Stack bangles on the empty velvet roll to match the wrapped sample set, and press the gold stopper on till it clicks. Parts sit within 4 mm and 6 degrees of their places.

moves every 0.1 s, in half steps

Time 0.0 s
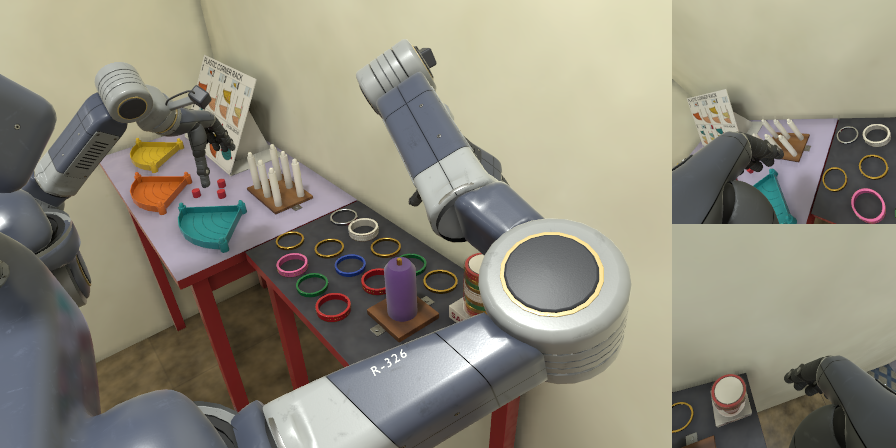C533 R530600403485593534596521484096t515488623i521606624m504606625r487607622l472604602e529565315 L430603466515598509478512403096t515512623i521394624m504394625r487393622l472396602e353602435

R499498496 L499498496
Re503514506
Re508532513
R500500498e509544519
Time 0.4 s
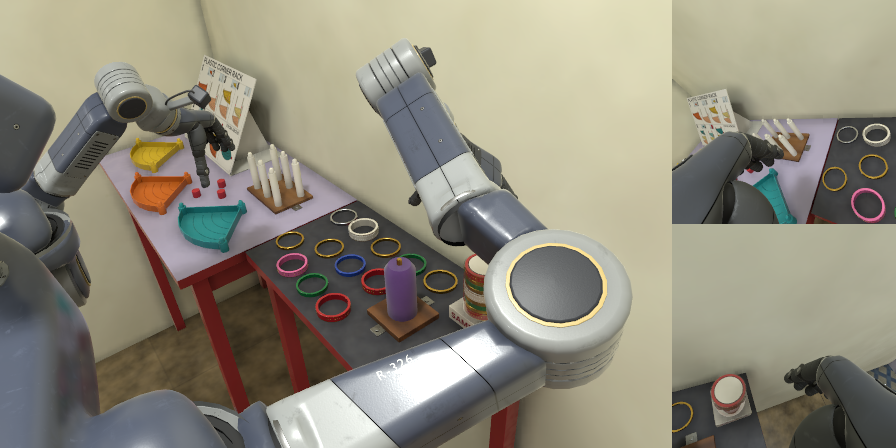C533 R530600403485593534596521484096t515488623i521606624m504606625r487607622l472604602e530568317 L430603466515599509478512403096t515512623i521394624m504394625r487393622l472396602e353602435

Re507542517
hold
hold
hold
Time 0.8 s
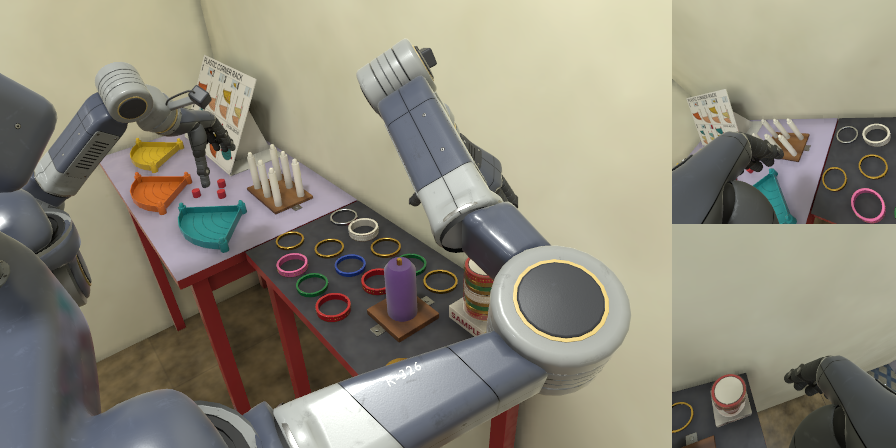C533 R530600403485593534596521484096t515488623i521606624m504606625r487607622l472604602e531574319 L430603466515599509478512403096t515512623i521394624m504394625r487393622l472396602e353602435

B500496500
B500485500
B499469500
B499456500
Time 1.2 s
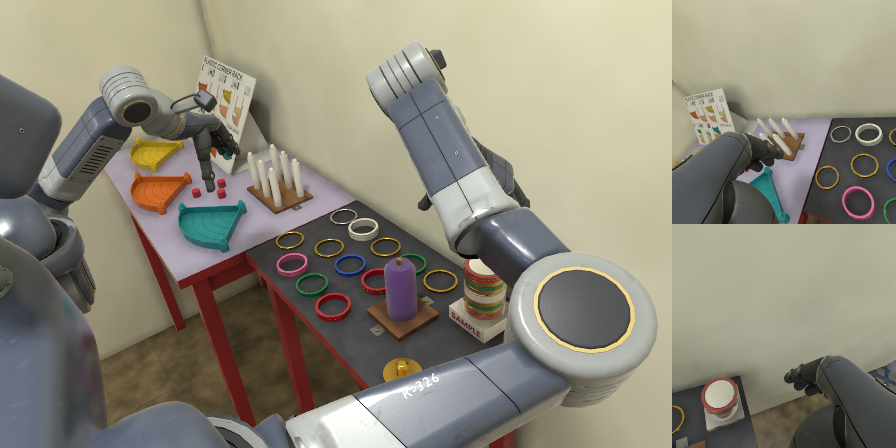C533 R535600398485593534596521484096t515488623i521606624m504606625r487607622l472604602e535573313 L435604461515599508478511403096t515512623i521394624m504394625r487393622l472396602e358602430

B499448500
B499446500
B498451500
B499462500
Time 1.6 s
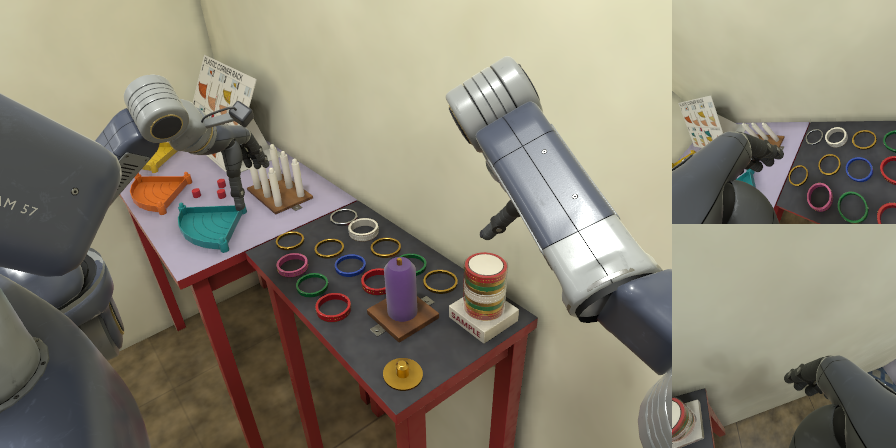C533 R551600378485593535596522484096t515488623i521606624m504606625r487607622l472604602e549573296 L451603441514599509478512403096t515512623i521394624m504394625r487393622l472396602e372602412

B500477500
B500491500
hold
hold
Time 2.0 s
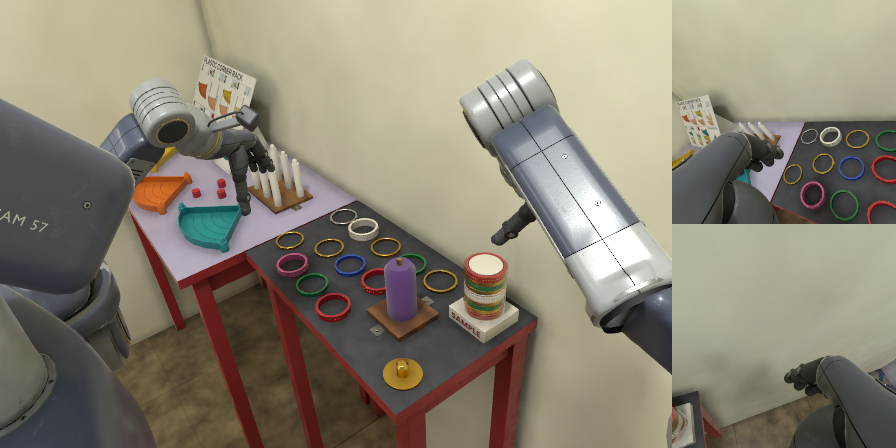C533 R552600376485593534596521484096t515488623i521606624m504606625r487607622l472604602e553573292 L452603440515599509478512403096t515512623i521394624m504394625r487393622l472396602e375602407

hold
hold
hold
hold
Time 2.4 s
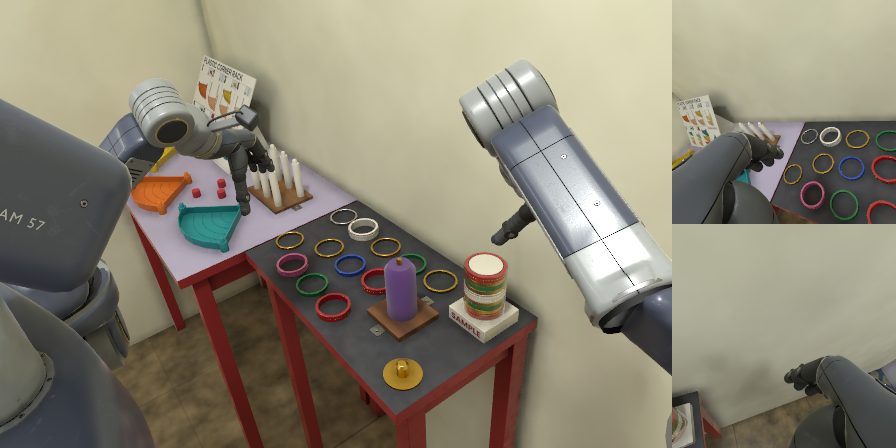C533 R553600376485593534596521484096t515488623i521606624m504606625r487607622l472604602e553573292 L453603439515599509478512403096t515512623i521394624m504394625r487393622l472396602e376602408

hold
hold
hold
hold
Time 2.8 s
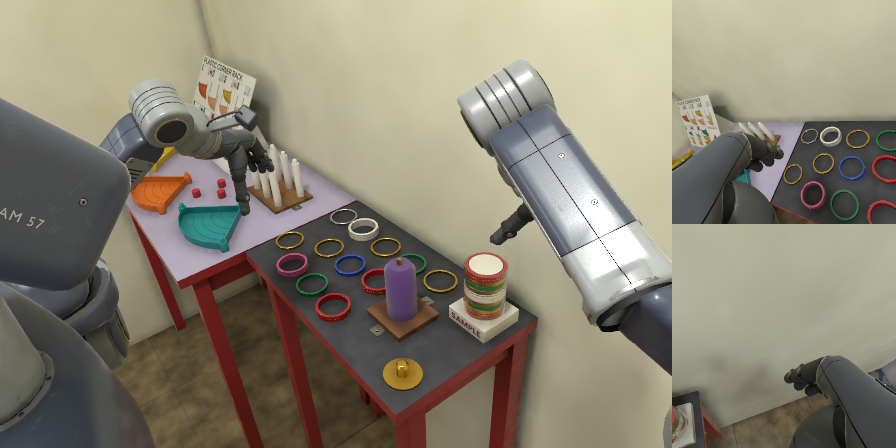C533 R552600376485593534596521484096t515488623i521606624m504606625r487607622l472604602e553573292 L452603439515599509478512403096t515512623i521394624m504394625r487393622l472396602e375602408

Li499500500m500510500r500504501
Li497500500m500534493r500524499l501512505
Li495500500m501555471r501557481l505543504
Li495500500m502548457r502559455l507562480
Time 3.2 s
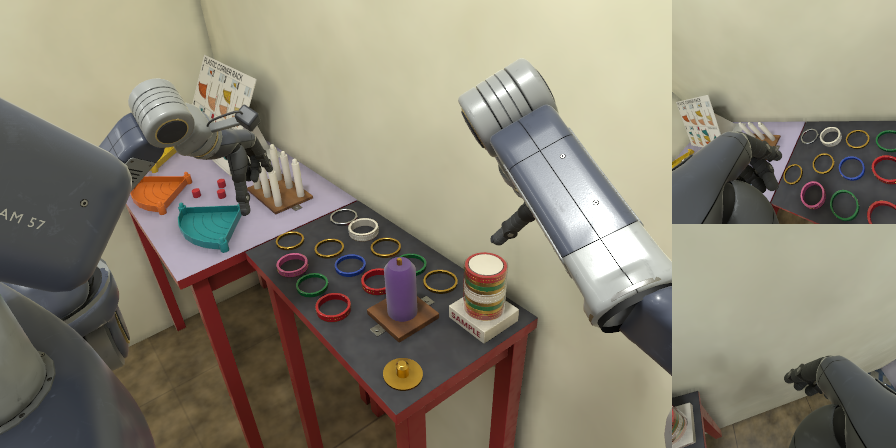C533 R552600376485593534596521484096t515488623i521606624m504606625r487607622l472604602e553573292 L453603439515599509478512403079t515512623i517395624m505442607r488438612l475426609e375602408

Lm502526462r502537451l505549456
Ll503521459
Lm500502493r501501489l501502478
Lm500500495l500499492
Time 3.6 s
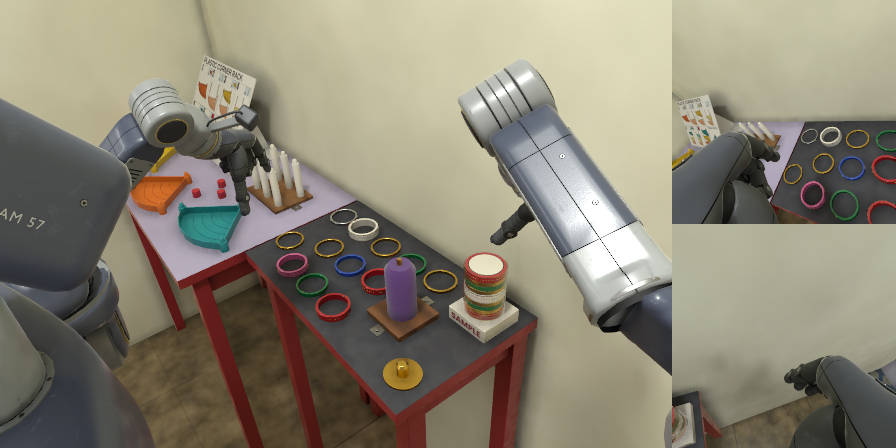C533 R552600376485593534596521484096t515488623i521606624m504606625r487607622l472604602e553573292 L453603439515599509478512403072t515512623i515395624m506457578r490460570l479462563e375602408

Lr500500498
Lr500500498l500499497
Lr500499497
Lr500500498
Lr500500498
hold
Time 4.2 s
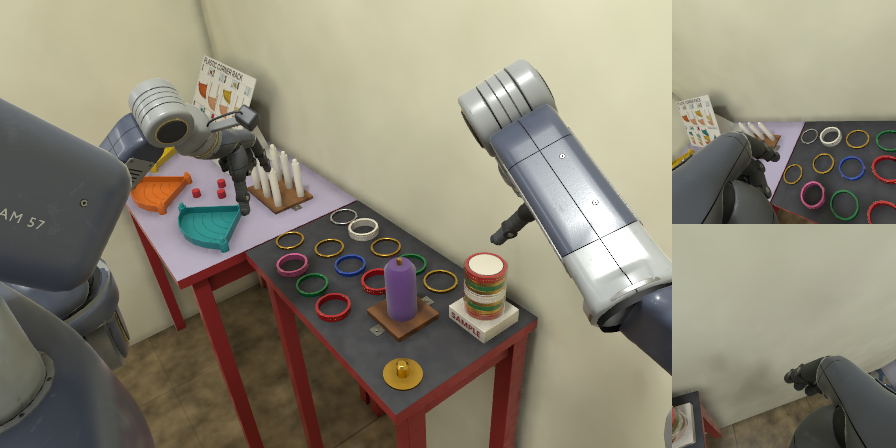C533 R552600376485593534596521484096t515488623i521606624m504606625r487607622l472604602e553573292 L453603439515599509478512403072t515512623i515395624m506456575r490460567l479461559e375602408

L502510502t500493502i500513502
L508534513498498502500t500488501i500517498
L514562524t500489501i500515496
L517582536496496503500t500490499i500512486e505546493
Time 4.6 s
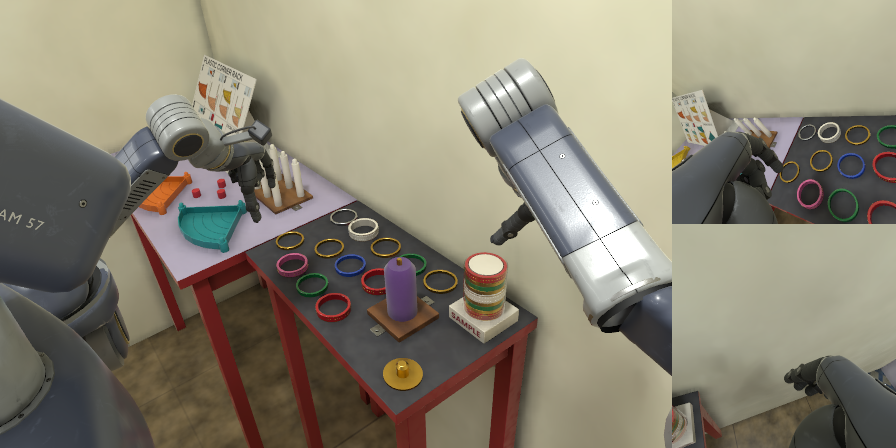C533 R552600376485593534596521484096t515488623i521606624m504606625r487607622l472604602e553573292 L455613444513599507479510403051t515500625i515413621m506456575r490460566l479461559e376607407

L518594542496496503500t500491494i501512485e507546491
L520598542496496503500t500489488i501511489e511546492
L520600542496496503500t500489484i501510496e517546493
L520598542496494503500t501489487i502510499e521544495
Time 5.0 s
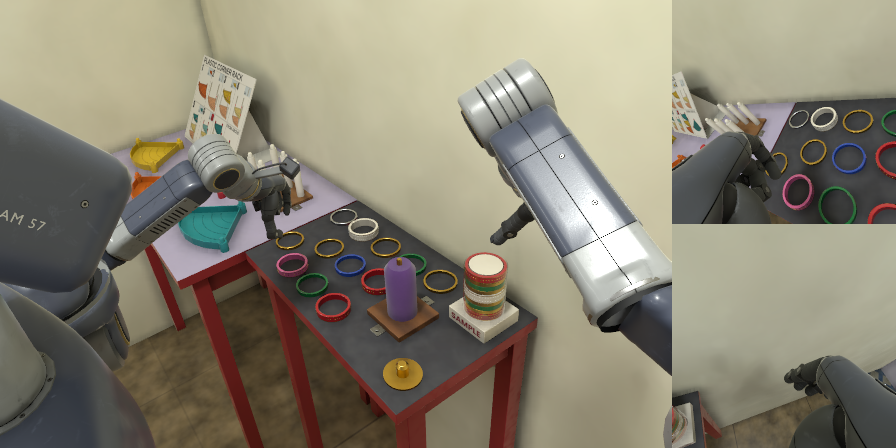C533 R552600376485593534596521484096t515488623i521606624m504606625r487607622l472604602e553573292 L459635454511599504482506402029t516486611i517428608m506456575r490460566l479461559e378617406

L520598542496494503500t501488493i501511500e523542495
L520598542496496503500t501490498i501505500e526536496
L520598544498496502500t501490500i500504500e528532498
L520598544498494502500t501493500e533530501
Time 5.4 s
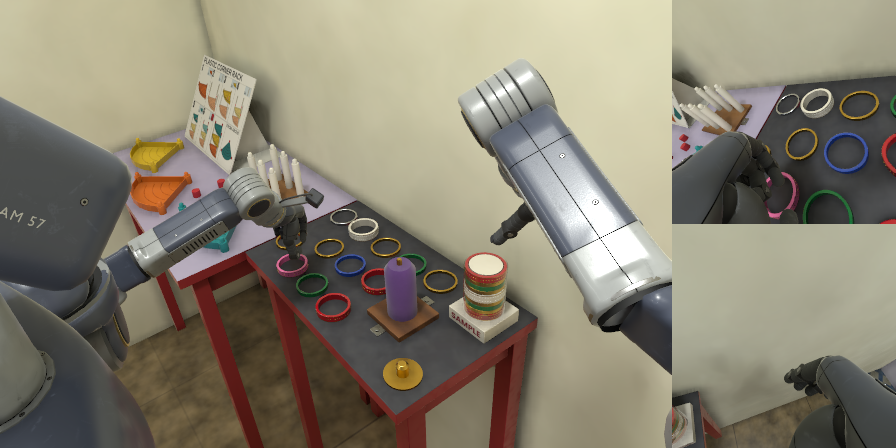C533 R552600376485593534596521484096t515488623i521606624m504606625r487607622l472604602e553573292 L463657463508600501485502401012t517473607i518436608m506456574r490460566l479461559e384625405

L518588538498496502500i500501500e535524503
L514566528498496502500t500499498i501507497m500500499r500500499l500500499
L508542517t500502500i500501500m500500499r500499500l500501500
L503516508t500498498i501504498r500500499
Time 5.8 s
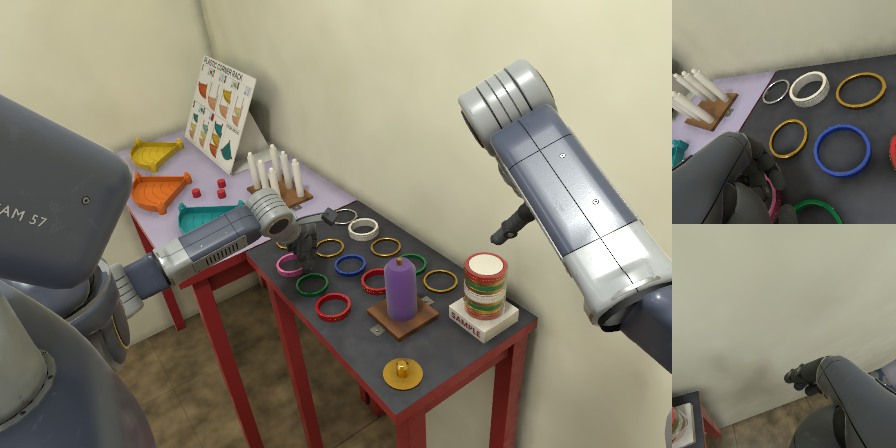C533 R552600376485593534596521484096t515488623i521606624m504606625r487607622l472604602e553573292 L466670469507600499487500401009t517471606i518439607m506456574r490460566l478461559e389629405

L500502500t501488496i502509496m500500498r500500498l501500498
L500496498500500500500t500498501i500498501m500500501r500500501l501500500
Li499495502r500500501l500500501
hold
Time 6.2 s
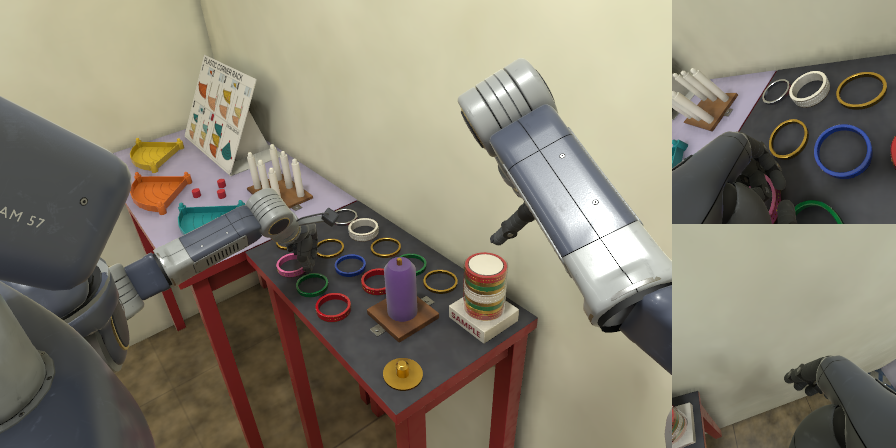C533 R552600376485593534596521484096t515488623i521606624m504606625r487607622l472604602e553573292 L466670469507600499487500401005t518468606i518439607m506456574r490460566l479461559e390629405

hold
Lt500501500
L499496494
L501494494
hold
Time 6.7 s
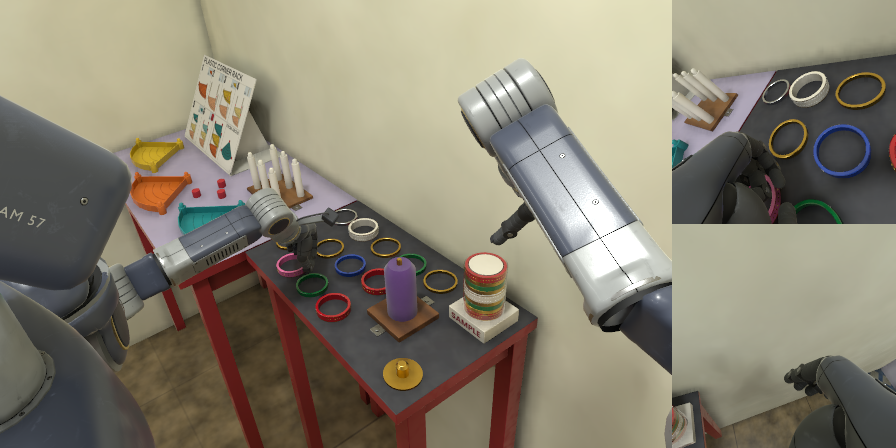C533 R552600376485593534596521484096t515488623i521606624m504606625r487607622l472604602e553573292 L466670469507600499487500401007t517469607i518438608m506456574r490460566l478461560e390629405

hold
hold
L500522500
L498544500
L500548500
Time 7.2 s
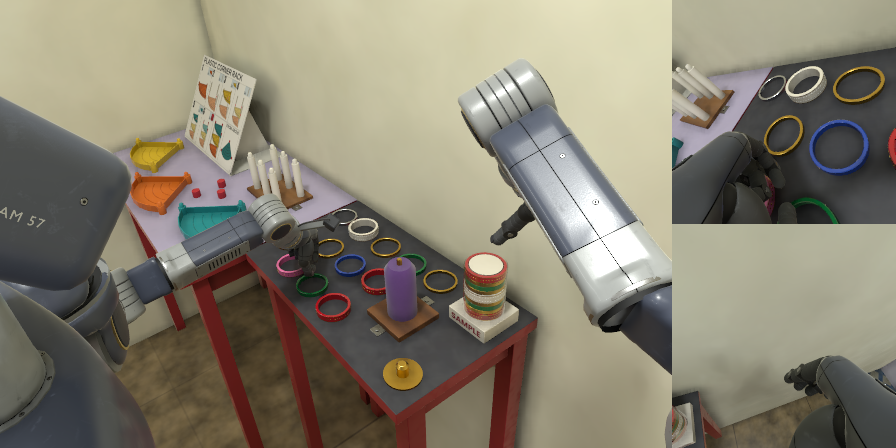C533 R552600376485593534596521484096t515488623i521606624m504606625r487607622l472604602e553573292 L466675469507600499487500401007t517469607i518438608m506456574r490460566l478461560e390631404

L500540498t500496500i500504500e503510495
L500524498t500495500i500505500e502506498
L498510498e502504498
Li501505500
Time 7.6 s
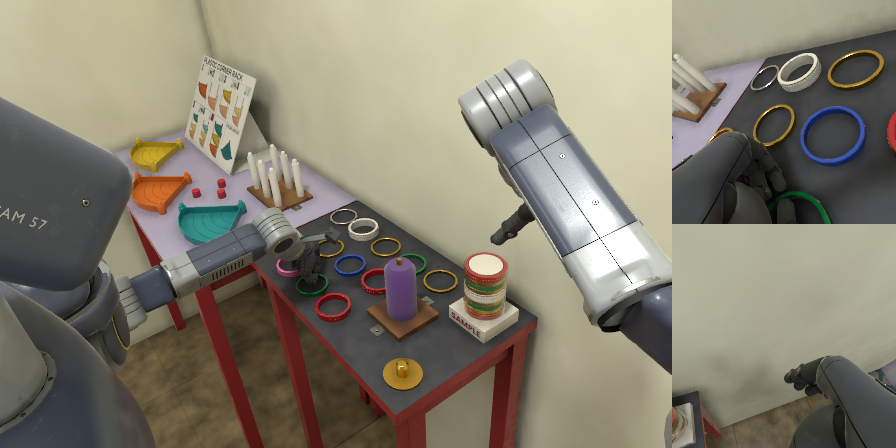C533 R552600376485593534596521484096t515488623i521606624m504606625r487607622l472604602e553573292 L466681470507600499487500401001t517465607i518442608m506456574r490460566l478461560e391633403

L499500496t500499500i501505500
Lt500499500
Lt500498500i500504500
Lt500499500i499500500
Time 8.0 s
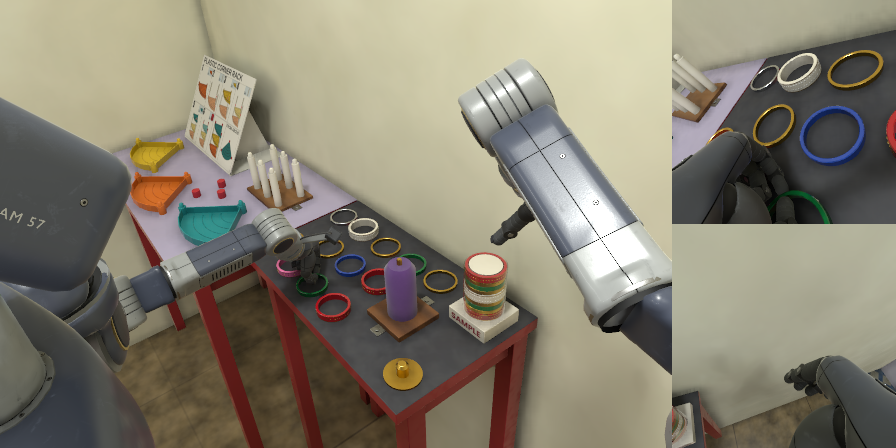C533 R552600376485593534596521484096t515488623i521606624m504606625r487607622l472604602e553573292 L466681469507600499487500401000t517463607i519447608m506456574r490460566l478461560e391633403

L500492498t500500499i500501499m500500499r500500499
L502484498t501497498i501503498m500500497r500500497l501499498
L510464497500496500500t501495497i501506497
L523448495500492500500m500500497r500500497l501499497
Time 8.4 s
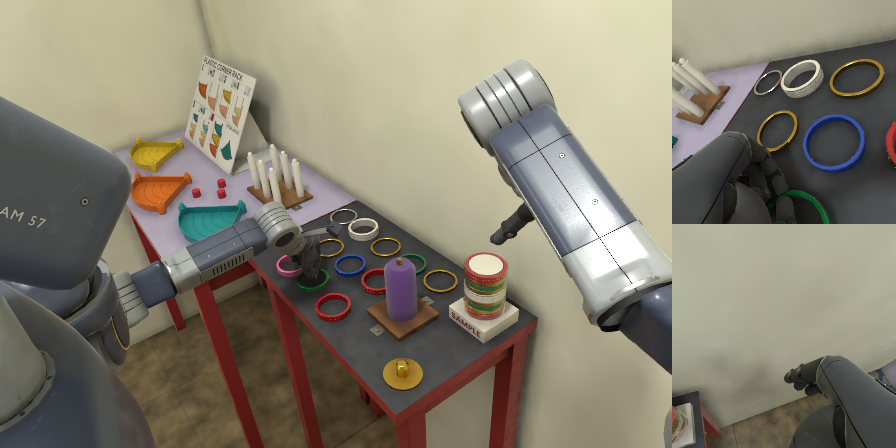C533 R552600376485593534596521484096t515488623i521606624m504606625r487607622l472604602e553573292 L467676469507600499490500401000t518463606i519447607m506456572r490460564l479460558e391632404

L555452492502488500500t501494498i501505498m500500497r500500497
L587468488500484500500m500500497r500500497l500500498e580476539
L601486486500480500500i501506497m500500497r500500497l500500498e598476536
L597496488500482500500t500494497m500500497r500500497l500500498e602480524
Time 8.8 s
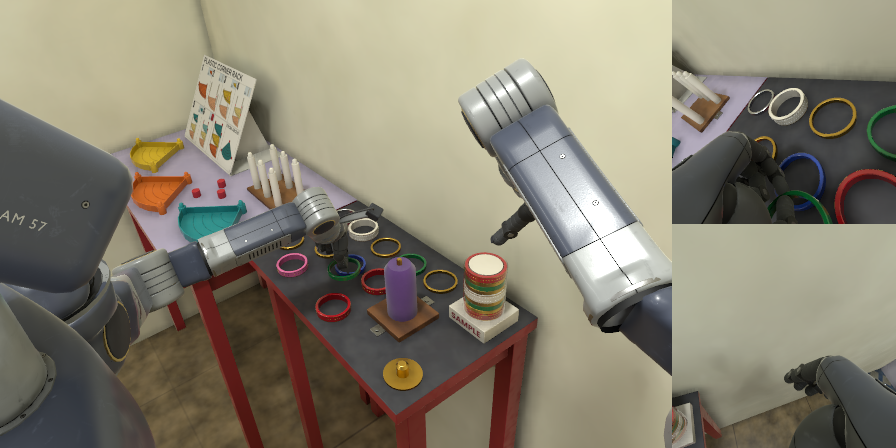C533 R553600376485593534596521484096t515488623i521606624m504606625r487607622l472604602e553574292 L486670467507600500502500400000t518463606i519448608m506456568r490460560l479460555e406627411

L577502491500486500500e587486512
L553504490502490500500m500500497r500499497l500499498
L525502494502494500500
hold
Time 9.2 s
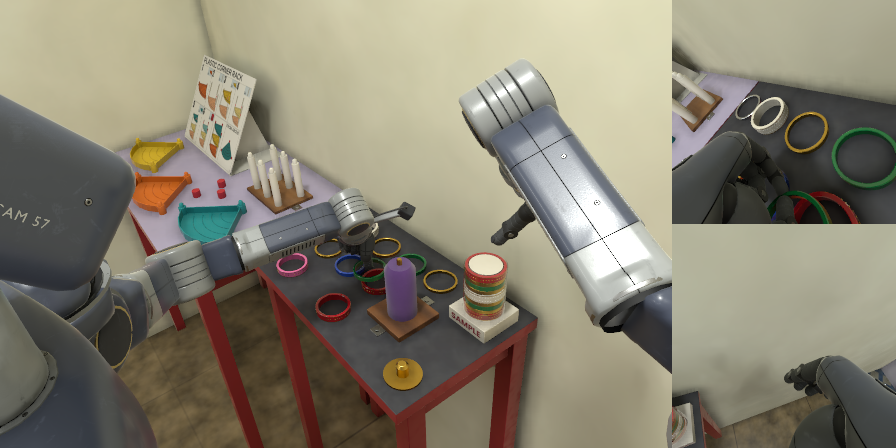C533 R553600376485593534596521484096t515488623i521606624m504606625r487607622l472604602e553573292 L496671467507600501509500400000t518463606i519448608m507456565r490459557l478459553e419625413

Lm500499498r499499499l500499498
hold
hold
Lr500498499
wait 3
